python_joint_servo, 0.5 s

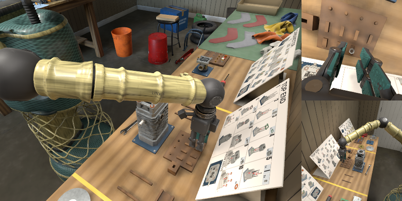R joints 122 29 45 79 -56 -71 48, 881 -224 69, 0 0 -100, 25 97 0, 32. Torso joints 465. Base. Camera 877 -678 655, -27 70 -66, 94 33 -4
arm.servo_j([2.127, 0.509, 0.790, 1.387, -0.977, -1.242, 0.837])
arm.gripper.move(0.032)
torso.move(0.465)
base.move(0.000, 0.000, 0.000)

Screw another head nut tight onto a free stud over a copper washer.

arm.servo_j([2.117, 0.507, 0.785, 1.390, -0.982, -1.226, 0.832])
arm.gripper.move(0.023)
